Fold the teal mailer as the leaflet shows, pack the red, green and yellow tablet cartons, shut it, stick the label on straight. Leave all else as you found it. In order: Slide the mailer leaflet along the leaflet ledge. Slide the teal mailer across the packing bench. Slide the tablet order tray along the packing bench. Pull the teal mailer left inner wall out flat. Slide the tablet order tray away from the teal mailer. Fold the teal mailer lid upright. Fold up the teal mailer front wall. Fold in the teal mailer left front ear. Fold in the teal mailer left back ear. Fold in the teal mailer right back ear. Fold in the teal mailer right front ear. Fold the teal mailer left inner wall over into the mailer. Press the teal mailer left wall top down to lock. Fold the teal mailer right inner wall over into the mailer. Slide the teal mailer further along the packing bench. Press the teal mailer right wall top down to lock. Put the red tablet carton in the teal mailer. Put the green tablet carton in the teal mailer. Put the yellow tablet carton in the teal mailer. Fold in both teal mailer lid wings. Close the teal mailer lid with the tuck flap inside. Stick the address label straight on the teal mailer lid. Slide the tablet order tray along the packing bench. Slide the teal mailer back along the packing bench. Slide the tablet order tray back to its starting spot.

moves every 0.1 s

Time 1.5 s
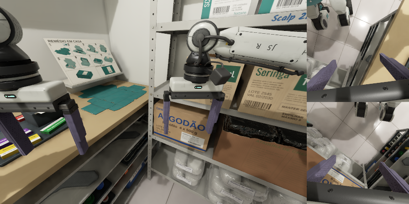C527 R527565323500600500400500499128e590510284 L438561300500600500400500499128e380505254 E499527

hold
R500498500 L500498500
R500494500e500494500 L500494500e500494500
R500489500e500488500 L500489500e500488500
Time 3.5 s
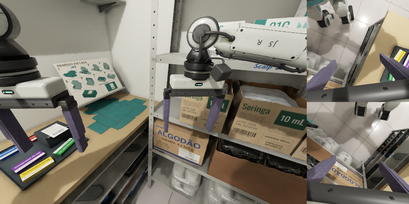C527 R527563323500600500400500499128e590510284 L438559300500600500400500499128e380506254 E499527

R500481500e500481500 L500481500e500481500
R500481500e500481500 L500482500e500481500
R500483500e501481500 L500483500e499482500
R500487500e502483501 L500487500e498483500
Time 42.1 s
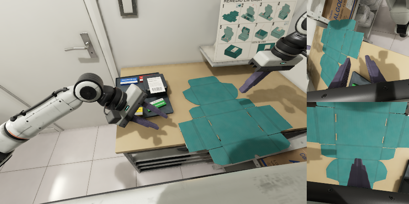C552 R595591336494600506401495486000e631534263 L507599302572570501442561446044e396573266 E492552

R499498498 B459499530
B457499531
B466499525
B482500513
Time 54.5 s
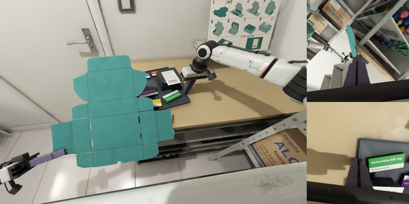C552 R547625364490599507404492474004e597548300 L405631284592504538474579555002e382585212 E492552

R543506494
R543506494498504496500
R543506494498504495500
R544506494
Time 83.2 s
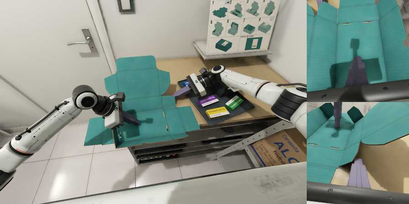C552 R522624353417553484482500598000e597563296 L480625315549586512523500403000e395584256 E492552

hold
R503498495
R507493487500501499500
R508486479501504497500
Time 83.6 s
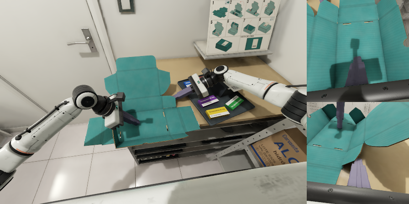C552 R524622349417554486483500599000e602561293 L480625315549586512523500403000e395584255 E492552

R503480473501507495500
R494479470500508494500
R482481471500508494500
R472488475500509494500
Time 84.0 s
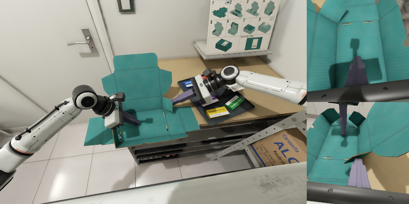C552 R520614336422562498496499600000e617553282 L480625315549586512523500403000e395584256 E492552

R464496481499511493500
R462503489498513494500e493486513
R466509497498515495500e487488518
R474511502499515495500e485492518
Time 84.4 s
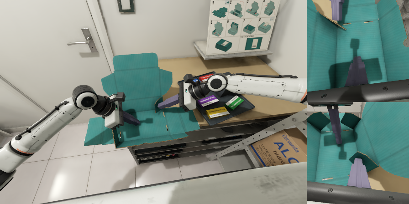C552 R505615332429569512517500599000e615547287 L480625315549586512523500403000e395584256 E492552

R481510505499512496500e485499515
R485509506498508497500e489521505
R486508505499506498500e490544495
R484506502501504498500e487559487
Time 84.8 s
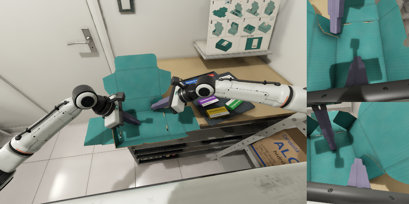C552 R498618334434572520528499596000e610555289 L480625315549586512523500403000e395584256 E492552

R488503504501504499500e483564480
R504506509499507499500e483561472
R511508509498507499500e490538477
R508503506e497513490
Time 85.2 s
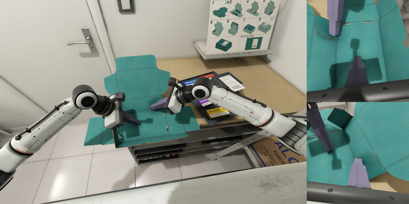C552 R498620336437574524535500594000e604578280 L480625315549586512523500403000e395584256 E492552

R507485507501494502500
R512469507501486504500
R514463502501479505500
R512466493501475505500
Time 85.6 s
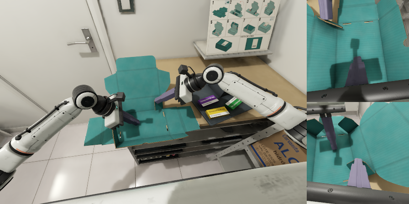C552 R503608336429570509512500599000e607573281 L480625315549586512523500403000e395584256 E492552

R513471484500476504500
R516477478500481503500
R521486471500488502500
R525493464500494501500
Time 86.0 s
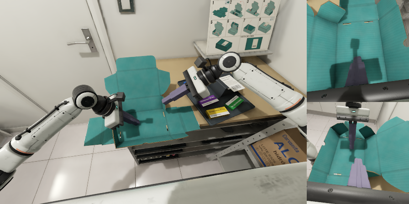C552 R512599325426567492488499599000e612569280 L480625315549586512523500403000e395584256 E492552

R526498460499498501500
R526503458499501502500
R524508457499502503500
R521511457499502504500
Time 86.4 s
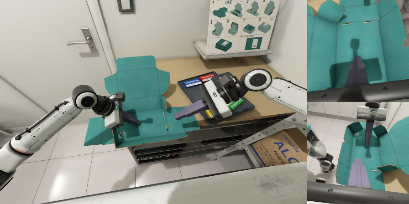C552 R522600306424564493490499599000e627560262 L480625315549586512523500403000e395584256 E492552

R518516458499501505500
R516521460499501506500
R515526468498501506500
R514531478498502506500
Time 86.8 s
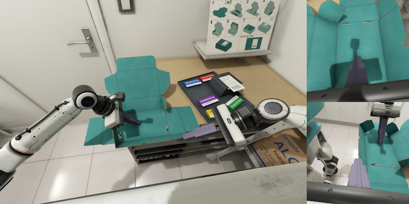C552 R529610290418558494492500600000e635540250 L480625315549586512523500403000e395584256 E492552

R512536494499501506500
R509537506500500504500
R505524507500500502500
R501509503
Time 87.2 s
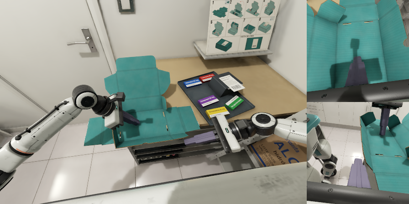C552 R533622290415553495494500600000e635547248 L480625315549586512523500403000e395584255 E492552

hold
hold
R501500501500500500500
hold
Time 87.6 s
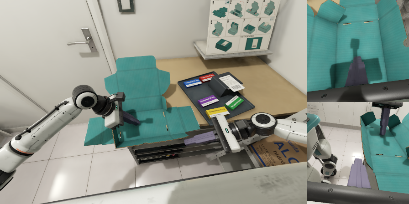C552 R533622290415553495494500600000e635547248 L480625315549586512523500403000e395584256 E492552

R500499506
R499495515500499499500
R497490524500496497500
R493485530500492495500e489525519
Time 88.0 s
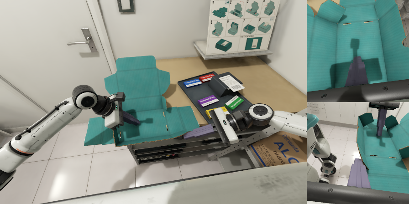C552 R532619298417555491489500599000e633551250 L480625315549586512523500403000e395584256 E492552

R486484531500489494500
R476486528501489493500
R467491521502488493500
R461497511502487494500
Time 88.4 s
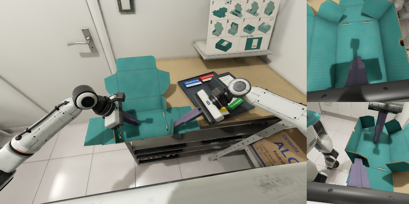C552 R520614307426564477471500596000e623566265 L480625315549586512523500403000e395584256 E492552

R461503502502485494500
R467508494503484494500
R474511489503484495500
R482512486503486496500
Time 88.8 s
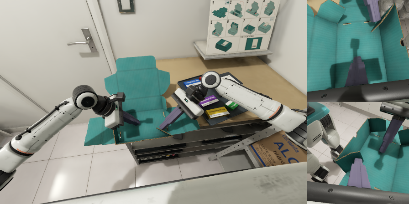C552 R507617304439571464449500586000e607574280 L480625315549586512523500403000e395584256 E492552

R488511486503488496500
R493510488502491497500
R496508492501494498500
R498504497501497499500
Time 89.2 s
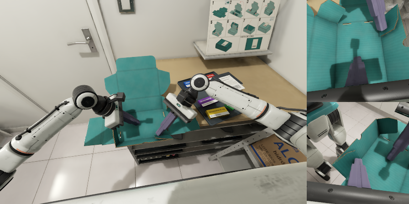C552 R504620299447574459439500579000e601576284 L480625315549586512523500403000e395584256 E492552

R502493501499502501500
R510475503497510504500
R514464505497518505500
R512463507498524504500
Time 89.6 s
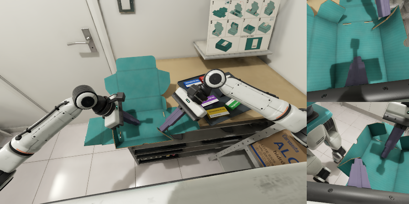C552 R508609301436570468455499589000e609572280 L480625315549586512523500403000e395584256 E492552

R508468511499526500540 L497503499500500501500
R507474516501522495540 L493484499500501501500
R506480518502515488540 L488465498501504501500
R506488520504509480540 L484454497504509500500
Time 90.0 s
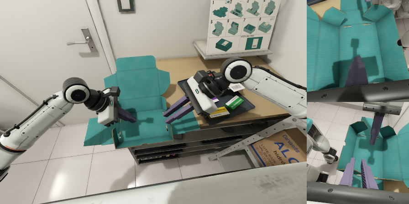C552 R511598307440579489482500598029e617564276 L477615314549586511519502402000e393581256 E492552

R506496522505504474540 L479457495507513500500
R506503523505502471540 L474462494509517500500
R506507522505501469540 L473468492510521501540
R507509520505500469540e449480540 L473475490512523501540
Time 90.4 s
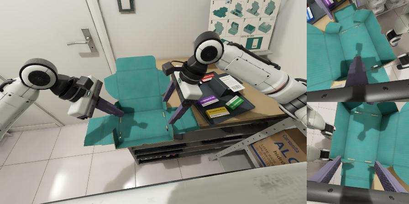C552 R514600316479598497485500599108e599559295 L466599311551585510491517402000e385573255 E492552

R506507516504500475527e460478529 L473484489513523501540
R503503508502500487500e479487514 L474492488513523502540
L475497488513524503540
L475500487513524503522
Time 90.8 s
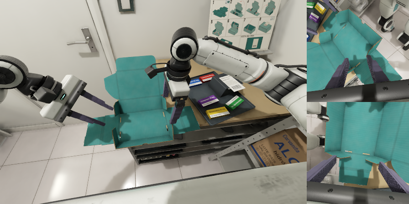C552 R515601320497600499485500599125e588553303 L454595306552585509458535416056e377568246 E492552

L480502490511520502500
L490501495506510501500
L497501499
hold
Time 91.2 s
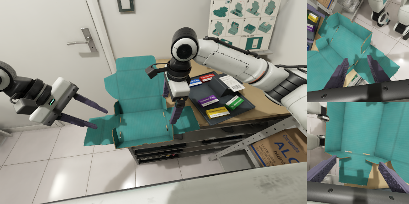C552 R515601320496600500485500599125e588553303 L450596304552585509447541426056e373566241 E492552

hold
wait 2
R500500499
L500499500
R500499499
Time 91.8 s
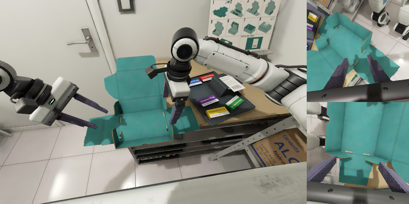C552 R515601319496600500485500599125e589553303 L450596304552585509447541426056e373566241 E492552

hold
R500500500
R500501501 L499501499501502500500
R500507502501500500500 L489506496505510501500
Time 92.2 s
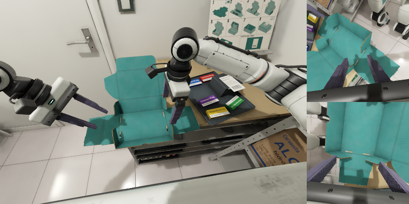C552 R515601319496600500485500599125e588553303 L449596303552585509444542428056e373565241 E492552

R499514503 L476511492510519503500
R499514502 L469514489513523504500
R499511501500500500484 L468515488514524503500
R500507500501500500500 L469515488513523503500
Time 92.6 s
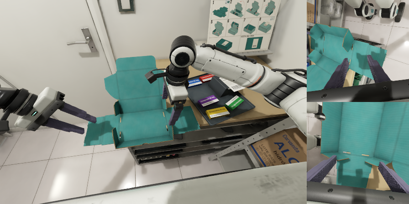C552 R515605321496600501485498599125e589555303 L436602299551586508423550460056e369561230 E492552

R500507498501500500465 L468516489512521503500e489479472
R500508498 L466518489510517502500
R501510497501500500460 L465520488507512501500
R501510498501500500463 L466524488504507500500
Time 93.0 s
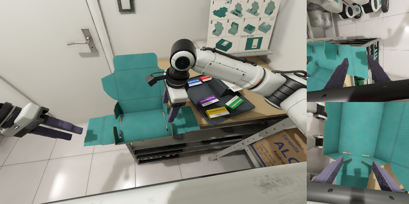C552 R515607320496600503485496599076e589556302 L421610293551585508416552485056e365551218 E492552

R500509498499500500466 L467527489502504499500
R500508498500500500500 L471533490
R500506499501500500486 L476536492
R500508498 L486525495
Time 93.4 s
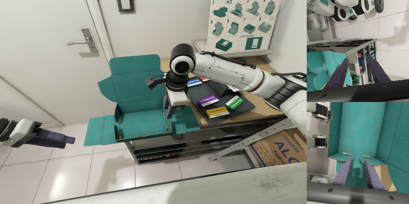C552 R515609319496600504485496599038e590557301 L410624289553585507416553487056e364547213 E492552

R500507498499500500488
R500509498
R500508499499500500491
R500510499498500499500 L500500501500500500500
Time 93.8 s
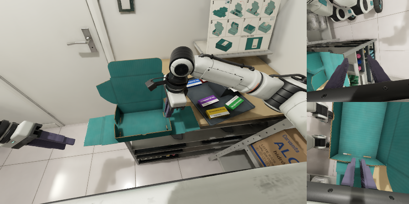C552 R515611319496600503485497599014e590558301 L409625289552585507416553487056e364547213 E492552

R500509499497500499485
R500510499497500500500
R500507500
hold
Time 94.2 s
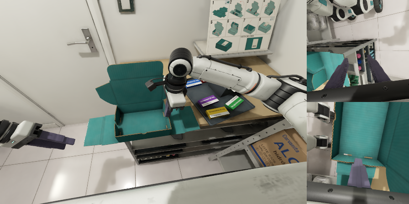C552 R515613319496600500485499599000e589559301 L409625289552585508416553487056e364547213 E492552

R500507500
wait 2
L503518501
L507533502
L513532502
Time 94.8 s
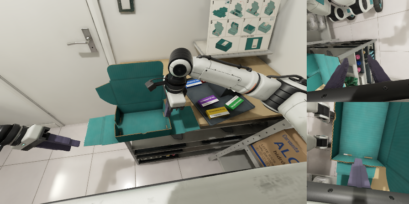C552 R515613319496600500485499599000e589559301 L411634290553585507416553488056e365553214 E492552

L516523503
L518511504501499499500
L518500504
L513485502500500498500
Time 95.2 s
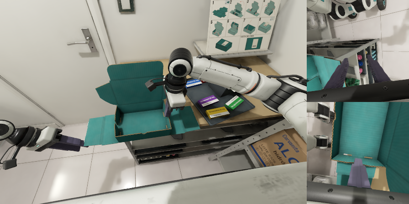C552 R515613319496600500485499599000e589559301 L419637291553584508417554487055e367559215 E492552

L509473502500500497500
L511468502500500496500
L513469502500500496500
L516472503501500496500
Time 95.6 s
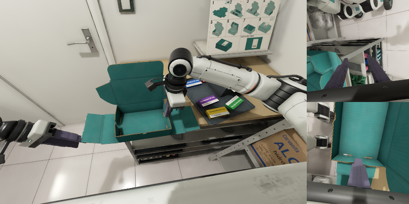C552 R515613319496600500485499599000e589559301 L423624291558581509420558487055e365554215 E492552

L518474504501500495500
L521476504500501495500
L524477506500501495500
L528481507
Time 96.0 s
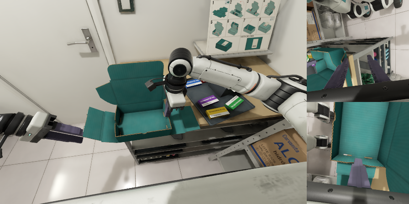C552 R515613319496600500485499599000e589559301 L432613293563577509424564488056e365554216 E492552

L531484507
L532489507
L531493507
L529497507
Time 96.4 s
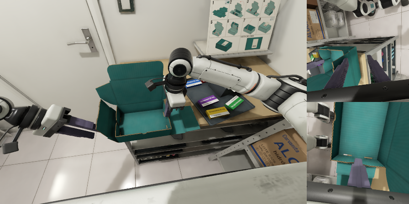C552 R515613319496600500485499599000e589559301 L446609296563577509424564489056e368562223 E492552

L527499507
L521501506
L515501504
L512501503
